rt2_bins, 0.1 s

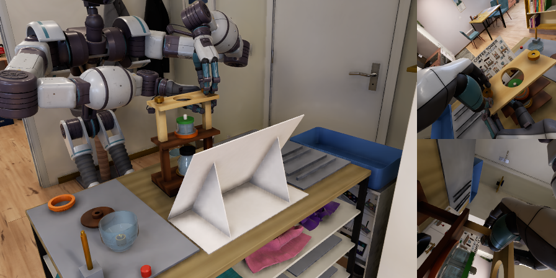R 680 130 247, 97 -7 -25, 7 100 0, 18, tips 21 37 152, 28 75 154, 5 75 154. L 686 130 325, -1 0 -100, -96 28 1, 29, tips 22 -34 153, 34 -84 155, 9 -81 155. Base. Camera 1548 -568 588, -72 58 -38, 64 77 -3

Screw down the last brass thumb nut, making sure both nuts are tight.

0 128 128 128 128 128 128 249 128 128 128 128 128 128 128 128 128 128 128 128 128 128 154 209 128 128 128 128 128 128 128 128 128 128 128 128
